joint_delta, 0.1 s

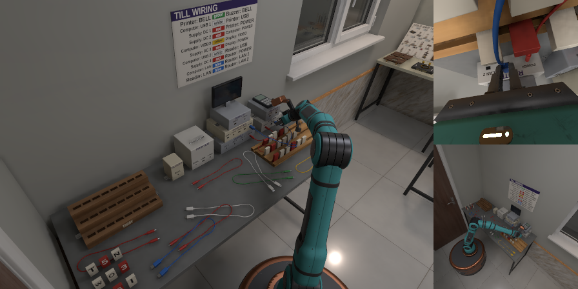R joints 31 15 97 44 46 -74, 828 -328 863, 64 20 -74, -29 96 0, 14. Camera -261 519 1807, 71 -29 -64, -38 -93 0

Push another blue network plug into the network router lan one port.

R499503504505494494486
